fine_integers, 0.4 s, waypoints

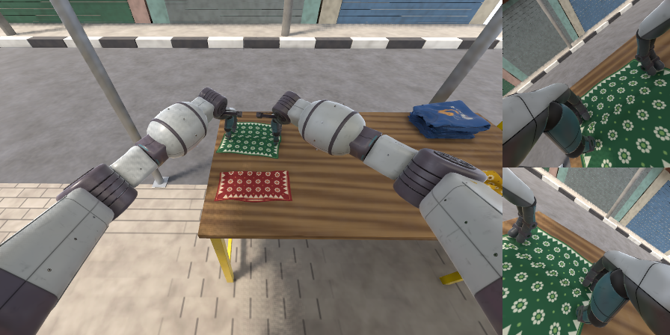R 932 -116 823, -1 0 -100, 100 -10 -1, 44, tips 21 25 153, 30 90 155, 6 90 155. L 963 99 823, 0 0 -100, -98 18 0, 38, tips 21 -29 153, 30 -87 155, 6 -87 154. Base. Head 0 48. Camera 206 0 1415, 67 0 -74, 0 -100 0
93225,-11556,82271,-23201,-21057,115,4437,2115,2520,15290,2963,8993,15486,568,9002,15459,96303,9904,82290,-20139,24062,26,3752,2096,-2912,15317,2952,-8706,15470,572,-8703,15423,0,0,0,5,8394

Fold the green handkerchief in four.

93153,-11545,81670,-23204,-21058,115,4441,2137,2530,15293,2958,8985,15488,574,8964,15432,96305,9904,81677,-20137,24061,28,3786,2110,-2882,15321,2948,-8686,15453,576,-8684,15421,-2,10,3,-20,8400
